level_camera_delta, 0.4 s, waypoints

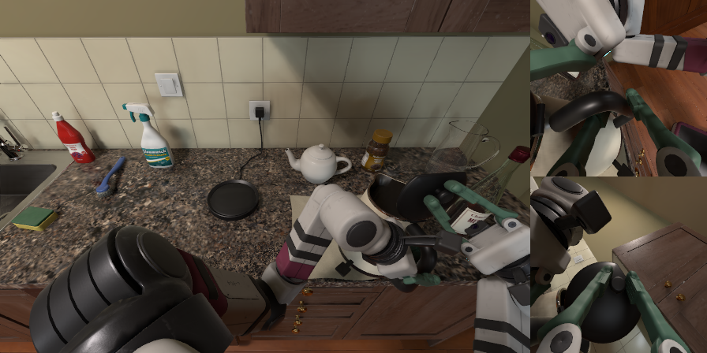R 281 256 240, -71 -48 51, 64 -75 17, 20. L 287 393 195, 79 62 -2, -11 11 -99, 24. Camera 595, 0 66 75, 100 0 0

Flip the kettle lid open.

R499500497498500500532 L498493499504500500477
